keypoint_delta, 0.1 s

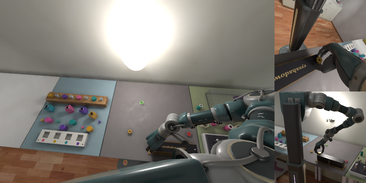R 98 733 77, 0 100 -1, -78 0 -62, 32, tips 15 23 124, 24 70 125, 7 71 125, -10 41 60, -21 39 55. Base. Camera 822, 0 85 52, 100 0 0

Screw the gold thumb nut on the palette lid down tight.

R499500499486501518514500483t500500500i500501501m500500500r500499505l500501503
